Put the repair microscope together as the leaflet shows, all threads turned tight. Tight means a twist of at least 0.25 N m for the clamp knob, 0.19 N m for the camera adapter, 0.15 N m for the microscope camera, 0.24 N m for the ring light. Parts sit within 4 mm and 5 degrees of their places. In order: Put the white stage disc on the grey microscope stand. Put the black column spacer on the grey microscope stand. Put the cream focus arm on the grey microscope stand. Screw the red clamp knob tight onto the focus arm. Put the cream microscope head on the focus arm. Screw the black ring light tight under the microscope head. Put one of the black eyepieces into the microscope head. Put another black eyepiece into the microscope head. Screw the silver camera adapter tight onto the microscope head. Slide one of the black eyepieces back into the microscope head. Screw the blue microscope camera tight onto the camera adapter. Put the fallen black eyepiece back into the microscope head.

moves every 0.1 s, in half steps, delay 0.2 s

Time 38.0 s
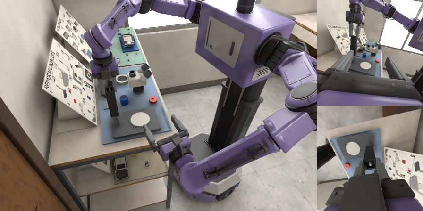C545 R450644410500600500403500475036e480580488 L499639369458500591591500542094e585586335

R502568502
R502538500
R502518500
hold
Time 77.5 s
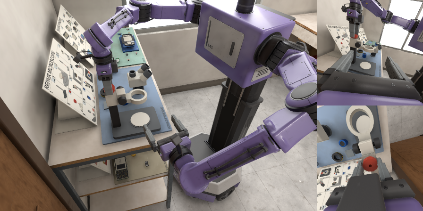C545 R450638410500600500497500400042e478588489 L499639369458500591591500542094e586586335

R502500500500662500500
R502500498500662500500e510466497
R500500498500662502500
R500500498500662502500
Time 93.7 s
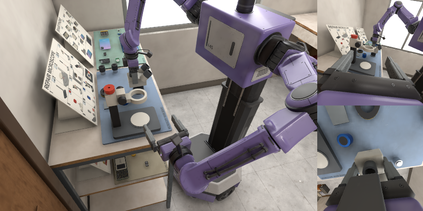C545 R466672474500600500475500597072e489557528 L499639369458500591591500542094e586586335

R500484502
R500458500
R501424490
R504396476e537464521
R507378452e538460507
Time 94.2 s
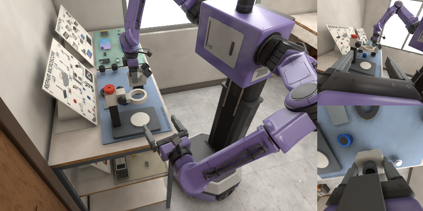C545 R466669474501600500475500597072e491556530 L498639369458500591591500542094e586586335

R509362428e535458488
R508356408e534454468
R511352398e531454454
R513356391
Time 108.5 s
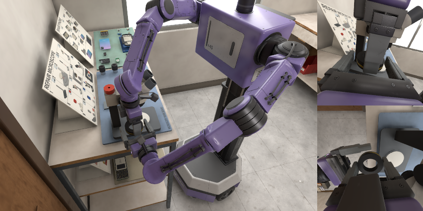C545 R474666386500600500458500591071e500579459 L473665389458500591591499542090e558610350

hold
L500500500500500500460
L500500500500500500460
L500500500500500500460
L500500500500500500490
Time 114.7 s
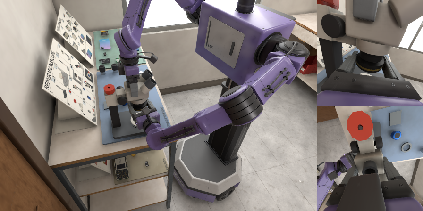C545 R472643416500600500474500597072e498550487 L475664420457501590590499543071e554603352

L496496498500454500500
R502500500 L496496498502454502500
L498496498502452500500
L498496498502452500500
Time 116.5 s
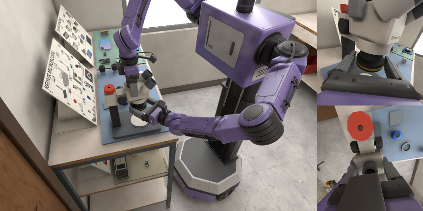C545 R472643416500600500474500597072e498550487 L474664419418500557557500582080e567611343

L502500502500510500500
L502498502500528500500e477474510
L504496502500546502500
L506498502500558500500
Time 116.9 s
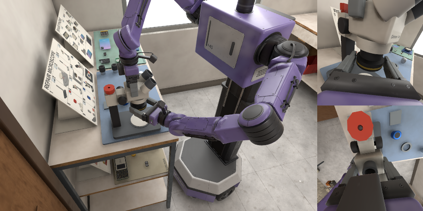C545 R472643416500600500474500597072e498550487 L474664419421500561561500579078e566610344

L508498501500564500500
L510498499498566498500
L508500497498556498500
L503500492
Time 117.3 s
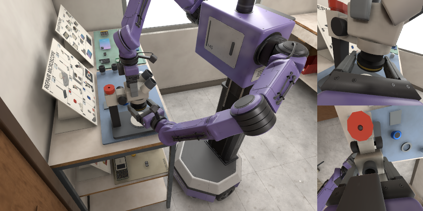C545 R472643416500600500474500597072e498551487 L475664419443499582582500557078e559605348

L496500502
L489500519
L483500539500502500500
L478500553
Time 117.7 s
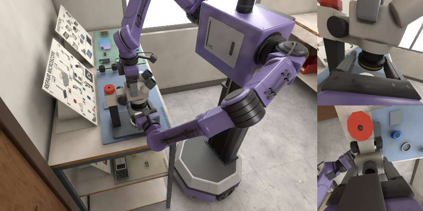C545 R472643416500600500474500597072e498550487 L475664419457500590590500543078e555604352

L483500549
L496498536
L509498511
L521498485e511488487
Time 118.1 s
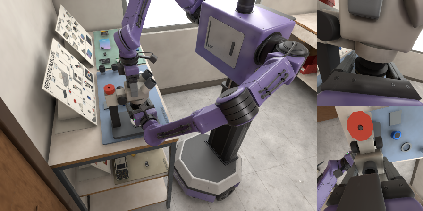C545 R472643416500600500474500597072e498550487 L472664426457500590590500543078e552606355

L527500462e517488479
L530498448e522486475
L521498451
L506498464
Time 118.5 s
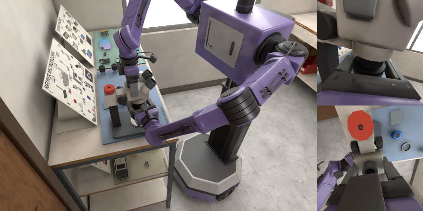C545 R472643416501600500474500596072e498551487 L474664424457500590590500543079e553605354

L489498487
L479500515
L475500538
L474500552
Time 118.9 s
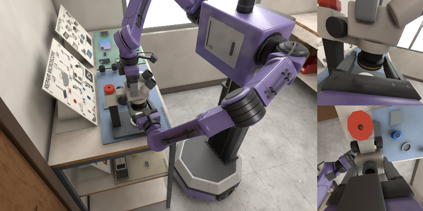C545 R472643416500600500474500597072e498551487 L475664419457500590590500543079e555604352

L481500551
L494500536
L509500513
L521498485
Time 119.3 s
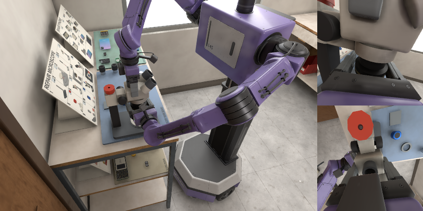C545 R472643416500600500474500597072e498550487 L472664426457500590590500543078e552605355

L526498466
L529500450
L521500451
L505500462
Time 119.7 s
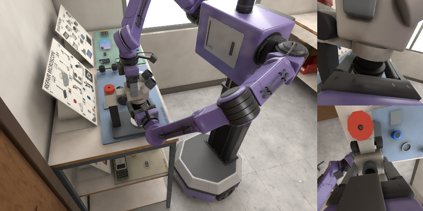C545 R472643416500600500474500597072e498551487 L475664423457500590590500543079e554604353

L489498487
L479500517
L477500541
L476500553
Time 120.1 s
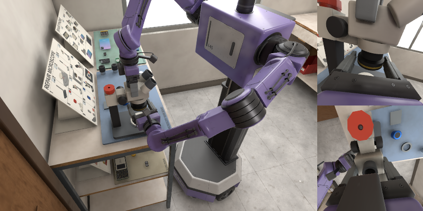C545 R472643416500600500474500597072e498551487 L475664419457500590590500543078e555604352

L481500549
L494500536
L507500513
L521500487e509490489
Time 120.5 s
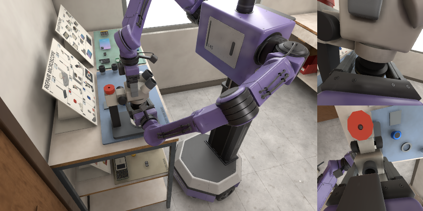C545 R472643416500600500474500597072e498550487 L472664426457500590590500543078e552606355

L526498464
L530500448
L523500451
L507500462
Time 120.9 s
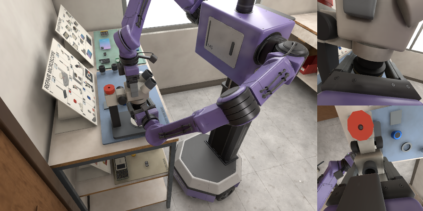C545 R472643416500600500474500597072e498550487 L475664423457500590590500543079e554604353

L489498487
L477500514
L475500538
L474500552
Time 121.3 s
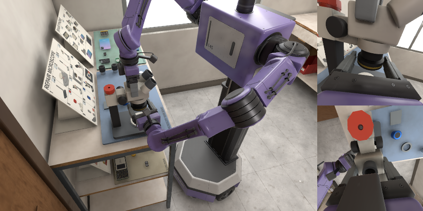C545 R472643416500600500474500597072e498550487 L475664419457500590590500543079e555604352

L483500549
L494500536
L507500513
L519500487
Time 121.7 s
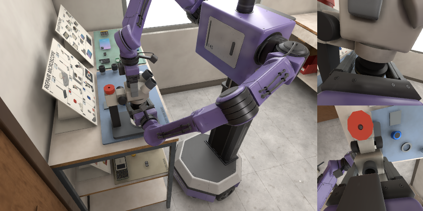C545 R472643416500600500474500597072e498550487 L472664425457500590590500543078e552605355

L526498464
L530500448
L523500449
L507500462
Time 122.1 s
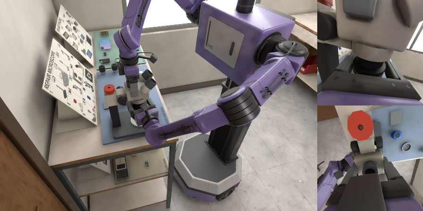C545 R472643416500600500474500597072e498550487 L475664423457500590590500543079e554604353

L489500487
L477500516
L480500531
L486500525
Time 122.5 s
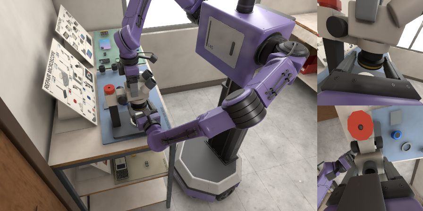C545 R472643416500600500474500597072e498550487 L475664419457500590590500543078e556604351

hold
hold
hold
hold
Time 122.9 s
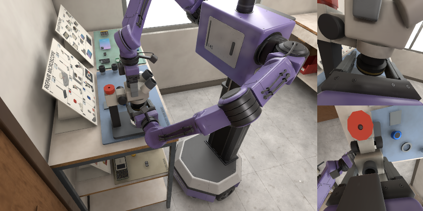C545 R472643416500600500474500597072e498550487 L473664422457500591591500543079e554605353

L491500519
L486500535
L491500538e485496517
L502500524e491496507
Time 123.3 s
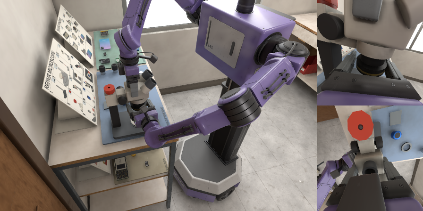C545 R472643416500600500474500597072e498550487 L473664424457500591591500543079e553605354

L514500499
L524500476
L527500454
L528500446
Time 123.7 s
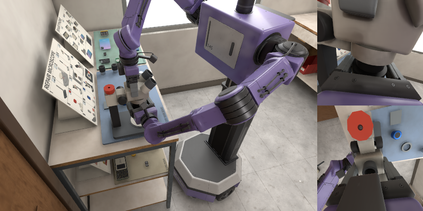C545 R472643416500600500474500597072e498551487 L473664426457500590590500543079e553604354

L515500455
L496500474
L482498503
L476500528
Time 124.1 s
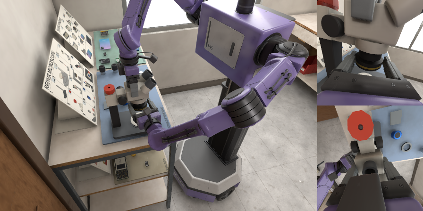C545 R472643416500600500474500597072e498551487 L476664419457500590590500543078e556604351

L477500547
L476500555
L487500543
L500500526
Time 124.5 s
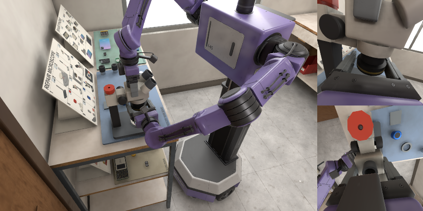C545 R472643416500600500474500597072e498551487 L473664424458500591591500542079e553605354

L514500497
L524500476
L527500454
L528500448
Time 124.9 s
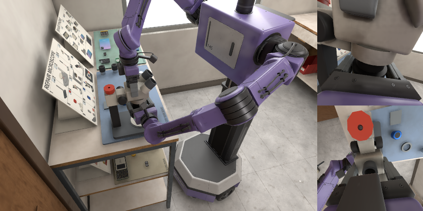C545 R472643416500600500474500597072e498551487 L473664426457500590590500543078e553605354

L515500457
L496500476
L482500505
L476500528e478504523
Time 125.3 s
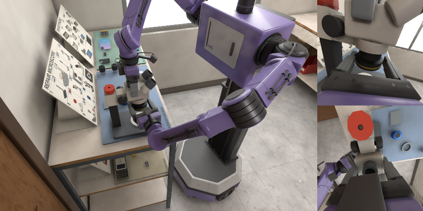C545 R472643416500600500474500597072e498551487 L476664419457500590590500543078e556604351

L477500547
L478500553
L487500543
L500500526
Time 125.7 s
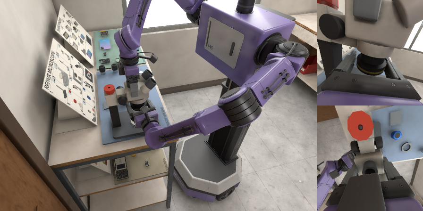C545 R472643416499600500474500597072e498550487 L473664424458500591591500542079e553605354

L514500499
L526500478
L529500456
L528500448
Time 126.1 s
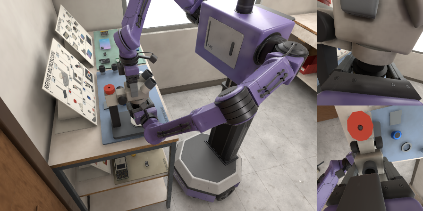C545 R472643416500600500474500597072e498551487 L473664426457500590590500543079e553605354

L515500457
L496500472
L482500501
L476500528
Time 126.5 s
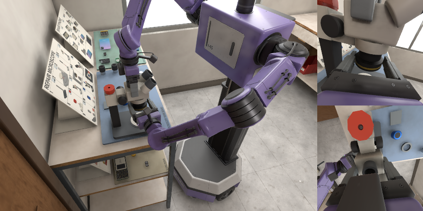C545 R472643416500600500474500597072e498551487 L476664419457500590590500543078e556604351

L477500549
L476500555
L487500543
L502502524
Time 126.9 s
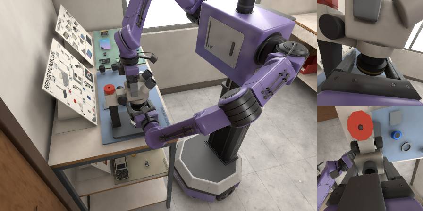C545 R472643416499600500474500597072e498550487 L473664424458500591591500542079e553605354

L514502499
L524500476
L527498456e520488477
L528500448e524486476
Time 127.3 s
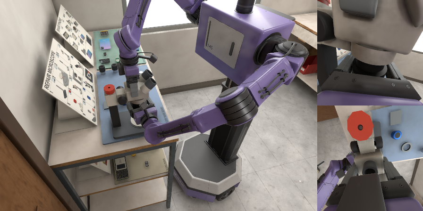C545 R472643416500600500474500597072e498551487 L473664426457500590590500543079e553605354

L515500455e515490485
L496500472
L482500501
L476502528
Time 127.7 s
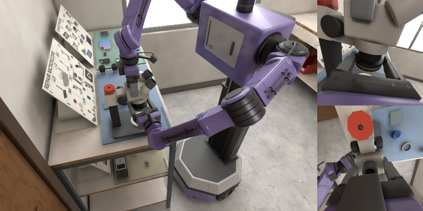C545 R472643416500600500474500597072e498550487 L476664419457500590590500543078e555604351

L477500547
L476500553
L487500543
L502502526
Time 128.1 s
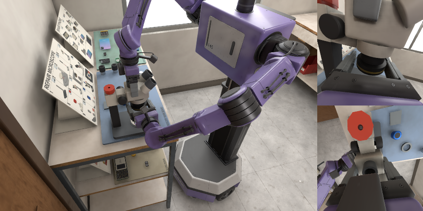C545 R472643416499600500474500597072e498550487 L473664424458500591591500542079e553605354

L514502499
L526502476
L527498456
L528502446
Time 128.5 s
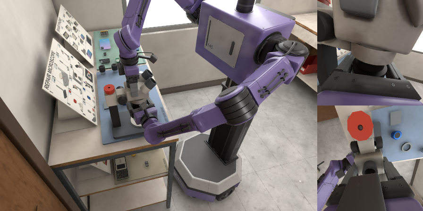C545 R472643416500600500474500597072e498550487 L473664426457500590590500543079e553605354

L515502453
L498502472
L484500499
L478498525
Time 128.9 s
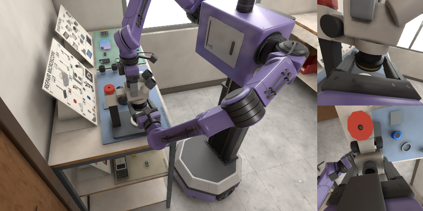C545 R472643416500600500474500597072e498550487 L476664419457500590590500543078e556604351

L482498529
hold
hold
hold
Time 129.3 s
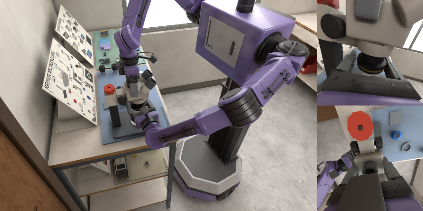C545 R472643416500600500474500597072e498550487 L474664422458500591591500542079e554605353

hold
L491502519
L486502535
L491502538
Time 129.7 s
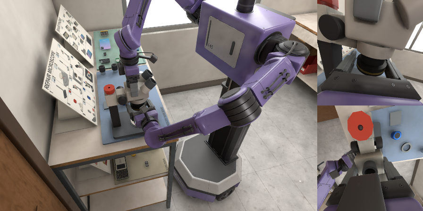C545 R472643416499600500474500597072e498550487 L473664422457500591591500543079e553605353

L502502526
L516502497
L526502476e515486483
L529500454
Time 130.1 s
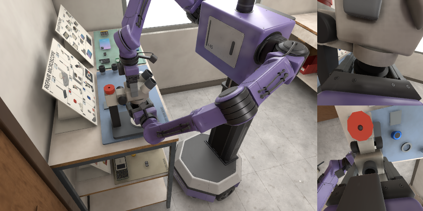C545 R472643416500600500474500597072e498550487 L473664427457500590590500543079e552605355

L528502448
L515502455
L496500474
L482498503
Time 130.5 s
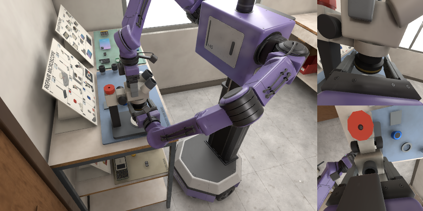C545 R472643416500600500474500597072e498550487 L476664420457500590590500543078e555604351

L476500528
L477500547
L476500553
L487500543
